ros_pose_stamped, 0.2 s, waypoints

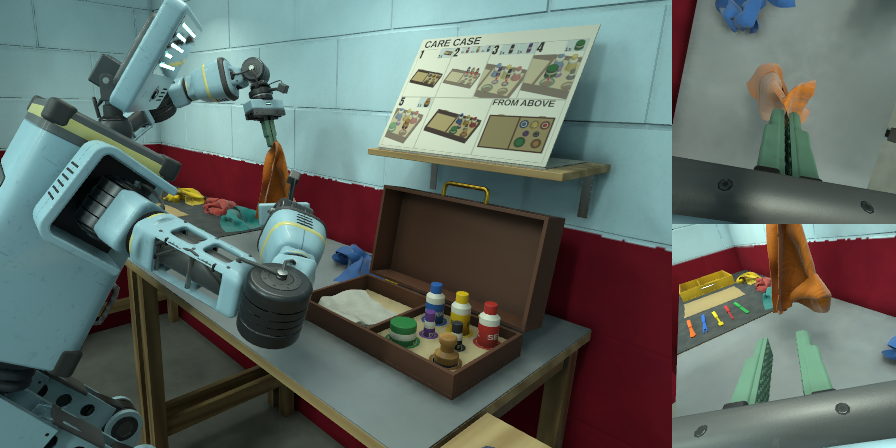R 468 -97 211, 36 92 -13, 93 -37 0, 24. L 584 147 349, 6 -34 -94, -99 -15 -1, 2. Base. Camera -90 -1109 477, 57 78 -25, 81 -58 3
right_pose: {position: {x: 0.4684, y: -0.0974, z: 0.2107}, orientation: {x: -0.622, y: -0.424, z: -0.544, w: 0.370}}
right_gripper: {position: 0.0237}
left_pose: {position: {x: 0.5838, y: 0.1473, z: 0.3491}, orientation: {x: 0.747, y: -0.642, z: 0.135, w: 0.109}}
left_gripper: {position: 0.0024}
base: {forward: 0.0000, left: 0.0000, turn_left: 0.000}

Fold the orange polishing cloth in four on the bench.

right_pose: {position: {x: 0.4686, y: -0.0974, z: 0.2107}, orientation: {x: -0.622, y: -0.424, z: -0.544, w: 0.370}}
left_pose: {position: {x: 0.5369, y: 0.1325, z: 0.3950}, orientation: {x: 0.742, y: -0.637, z: 0.161, w: 0.133}}
left_gripper: {position: 0.0006}
